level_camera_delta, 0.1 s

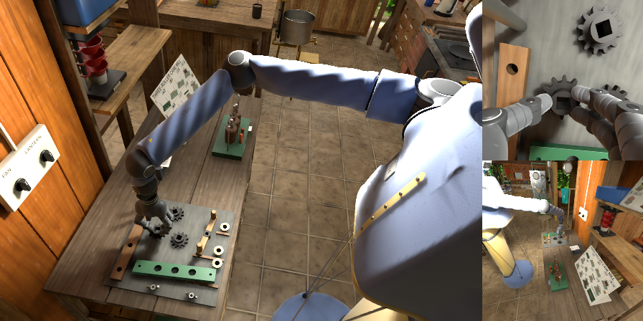R -245 1049 618, 2 100 -1, 100 -2 -3, 25, tips 0 -26 176, 15 21 178, -15 22 178. Base. Camera 1116, 5 73 69, 100 -7 0

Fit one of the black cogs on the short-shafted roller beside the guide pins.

R520478541500499500485t500526489i500480492m500479492 B500500500
